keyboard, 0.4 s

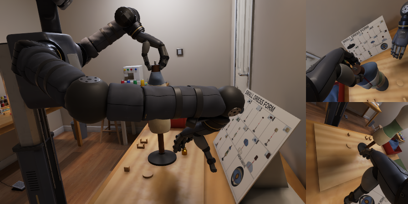R 94 328 550, 0 100 1, -57 0 82, 96, tips 15 -26 115, 21 120 115, 4 121 117, -12 121 113, -28 114 95. L 4 69 803, 0 99 -11, -100 0 3, 27, tips 15 -25 124, 21 -67 125, 4 -68 125, -13 -62 122, -28 -63 109. Base. Camera 1270, -2 25 97, 100 8 0

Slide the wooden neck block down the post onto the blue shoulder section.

L> z7 thumb -1 12 2 index 0 -9 1 middle 0 -8 1 ring 0 -3 0 little 0 -4 0
